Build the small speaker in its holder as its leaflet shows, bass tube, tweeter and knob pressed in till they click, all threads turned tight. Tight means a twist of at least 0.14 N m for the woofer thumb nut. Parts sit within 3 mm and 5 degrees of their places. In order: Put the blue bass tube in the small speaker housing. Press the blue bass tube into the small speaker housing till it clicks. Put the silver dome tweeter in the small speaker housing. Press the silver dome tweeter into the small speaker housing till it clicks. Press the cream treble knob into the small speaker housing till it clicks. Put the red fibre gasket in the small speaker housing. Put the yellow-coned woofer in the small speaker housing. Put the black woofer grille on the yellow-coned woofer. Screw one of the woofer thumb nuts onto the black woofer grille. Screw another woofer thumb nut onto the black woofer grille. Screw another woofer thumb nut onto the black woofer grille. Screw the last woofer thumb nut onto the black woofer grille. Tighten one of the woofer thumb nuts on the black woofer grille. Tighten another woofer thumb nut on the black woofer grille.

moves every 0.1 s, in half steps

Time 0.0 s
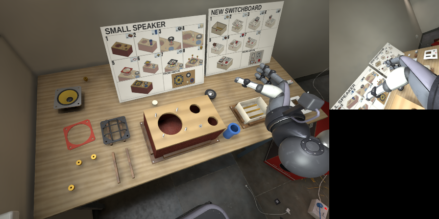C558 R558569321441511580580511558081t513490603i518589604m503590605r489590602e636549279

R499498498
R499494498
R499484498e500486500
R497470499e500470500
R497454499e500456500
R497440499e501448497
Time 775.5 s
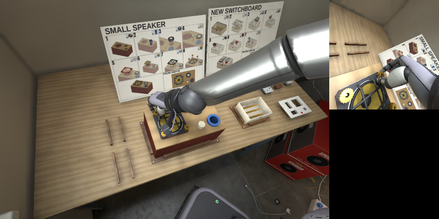C558 R504622321500600500427500568003t511529604i514552605m506538553r492536547e570523294

R499498498500512500500
hold
hold
R499498498500504500500
hold
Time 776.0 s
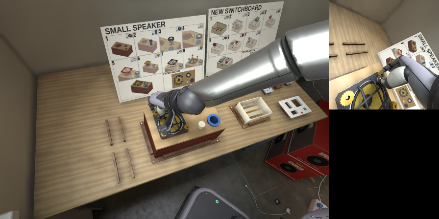C558 R504623321500600500430500572003t512529604i513552605m506538553r492536547e570523294

hold
hold
Rt508524489i504478490
Rt501500500i500499500
Rt500499500i500502500
Rt500498500i499503500
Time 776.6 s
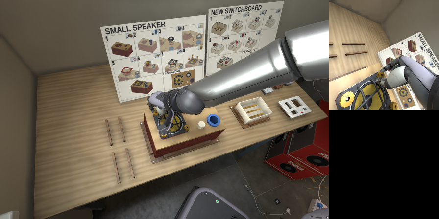C558 R504622321500600500431500572007t510526604i513554605m506538553r492536547e570523294

Rt501498500i500503500
R501500497t501498500i500503500
Ri500502500
Rt501497500i500499500m500500501r500499501
Rm500499505r500499504
Ri500499500m500498506r500499504
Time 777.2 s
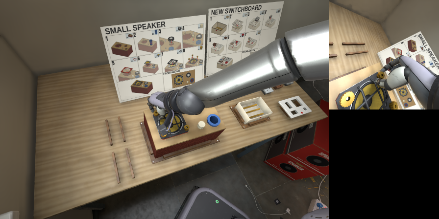C558 R504623321500600500431500572011t512523604i513555605m506537556r492535549e570523293

Rm500499506r500499505
Rt501499500r500499504
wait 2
Rm499500501r500500501
Ri499501500
Rr500500501
Rm500500501
Rt500499501
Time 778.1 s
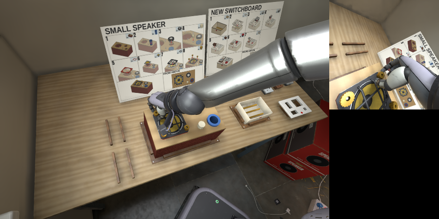C558 R504623321500600500431500572011t512523604i512557605m505536561r492534555e570523293

hold
R499496498t500498500i500501500
R499480498500496500500m500500501r500500501
R501462496500492500500
R503452486500480500500
R509454478500470500500
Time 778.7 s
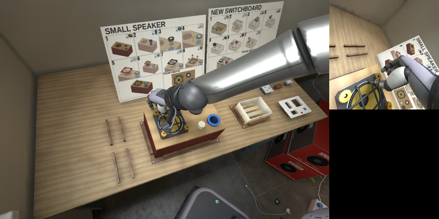C558 R504617320500600500426501568013t512521604i513558605m505536562r492534555e573521294

R514468467500460500500
R515480458500456500500
R516490451500454500500
R517496449500454500500
R517498449500452500500
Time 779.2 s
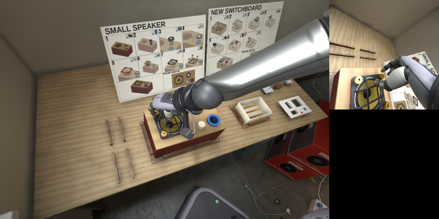C558 R507614312500600500409500542014t512521604i513558605m505536562r492534555e580516296

R518500451500452500500
R517506453500454500500
R516516456500454500500
R511526466500460500500
R506534476500466500500
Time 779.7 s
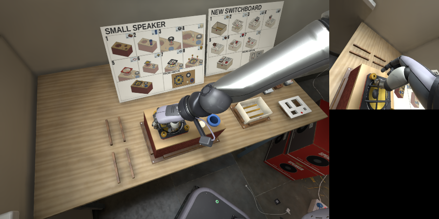C558 R511617304500600500401500511014t512521604i513558605m505536562r492534555e584518303

R503538486500478500500
R502536493
R501524497
hold
hold
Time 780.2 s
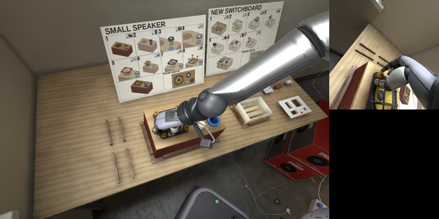C558 R511622303500600500400500504014t512521604i513558605m505536562r492534555e584524310

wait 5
R499500496
hold
R497500497
hold
hold
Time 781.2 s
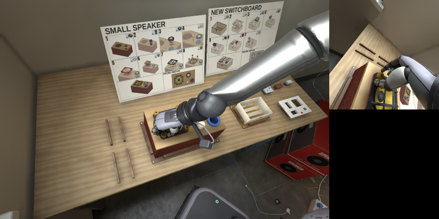C558 R511623303500600500400500504014t512521604i513558605m505536562r492534555e584524310

hold
R501500497t500503500i500497500
Rt500504500i500496500
Ri500496500
Rt500504500i500496500
Rt500499500i500496500
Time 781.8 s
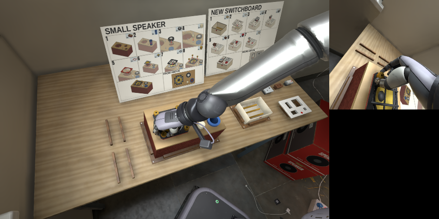C558 R511623303500600500400500504008t512524604i513553605m505536562r492534555e584524310

Ri500496500
Rt501500500i500499500
Rt502518494i503483493m500500499r500500499
Rt505534484i507469482m500500497r500500497
Rt507542474i510462471
Ri509463472m500500497
Rt506541474i509463472m500500497r500500498
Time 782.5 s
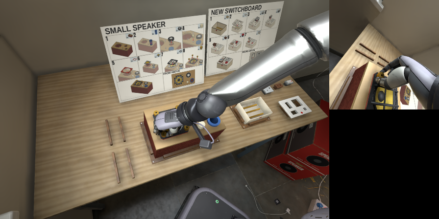C558 R511623303500600500400500504004t513527604i513549604m505536559r492534553e584524310

Rr500500498
Rm500500497r500500498
hold
Ri509462472m500500497r500500498
hold
Rt503523491i504478490m500500499r500500499
Rt500499500i500499500m500500501r500500501
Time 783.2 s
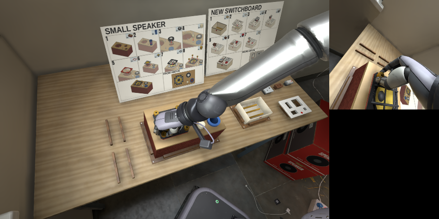C558 R511623303500600500400500504005t512526604i513550605m506537554r492534549e584524311

Rt500499500i500501500
Rt500498500i500502500
Rt500498499i500503499m500500501
hold
Ri500502500
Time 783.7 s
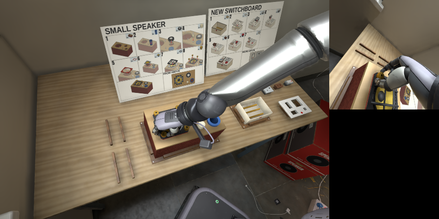C558 R511623303500600500400500504011t512523603i513554605m506537556r492534550e584524310

Rt500498500i500500501m500500502r500500502
Rt500499501i499501501r500500503
Rr500500504
R500498500i499501500m500500502
Ri500501500r500500502
Rm500500502
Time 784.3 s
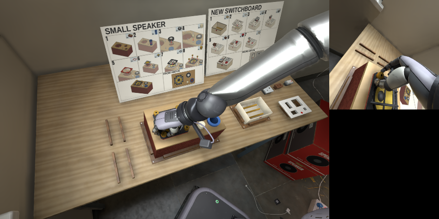C558 R511623303500600500400500504012t512522604i513556605m506536560r492534555e584524310

Rm500500502r500500501
hold
Rm500500502
Rt500503500i500496500m499500502
Rt500504500i500495500
Ri500495500
Rt501501500i501495500
Rt501507498i501492497
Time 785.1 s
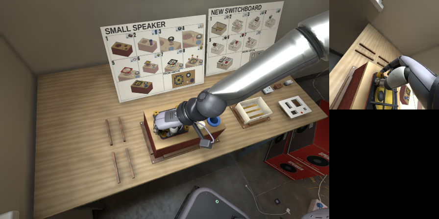C558 R511623303500600500400500504006t513525604i513550605m505536562r492534555e584524310

Rt503525490i505476488m500500498r500500498
Rt505538479i508464476m501500497
Rt506541474i509462472r500500497
Rt506541474m500500497
Rt507541474m500500497r500500498
Ri509461471r500500498
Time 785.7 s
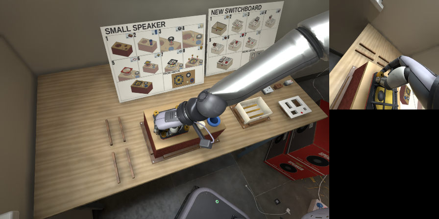C558 R511623303500600500400500504004t512527604i513550605m506536557r492534551e584524310

Rm500500497r500500498
hold
Rm500500497r500500498
hold
hold
Rm500501499r500501498
R499498496
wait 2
R499498496500508500500r500501499
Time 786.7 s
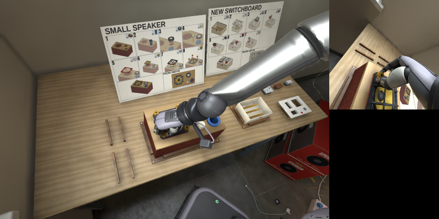C558 R511623303500600500400500504004t512527604i514550605m506537553r492535547e584524310

R499498496500518500500
R499498496500524500500
R499498496500526500500
R499498496500520500500e502508510
hold
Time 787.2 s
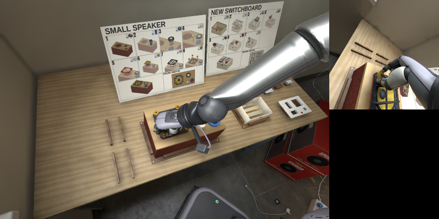C558 R511623303500600500402500518004t510527603i514550605m506537553r492536546e585526312

hold
hold
hold
R499498498500506500500
R499498496500512500500t511540474i509462472
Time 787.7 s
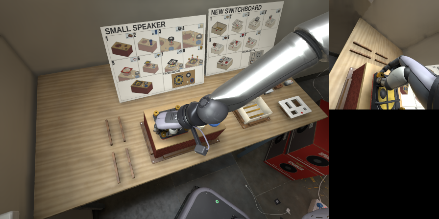C558 R511623303500600500402500522004t509527603i514550605m506537553r492536546e585526313

R499498496500516500500
R499498496500516500500
R499498496500512500500
hold
Rt513540474
